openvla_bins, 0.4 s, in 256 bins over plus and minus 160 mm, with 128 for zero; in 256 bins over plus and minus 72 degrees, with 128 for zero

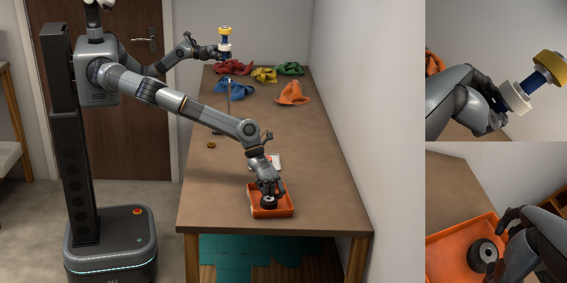R 182 174 1516, 1 87 49, 50 42 -76, 29, tips 17 15 109, 27 77 109, 6 44 75, -13 41 66. L 49 -379 2022, 48 42 -77, -88 23 -42, 17, tips 18 -31 123, 25 -64 124, 6 -65 124, -14 -43 56. Camera 934, 0 -88 -48

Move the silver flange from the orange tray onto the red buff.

128 135 131 128 128 128 77 128 128 128 128 128 128 128 127 128 128 128 128 128 128 128 128 128 128 7 127 127 128 128 128 128 128 128 128 128 128 128
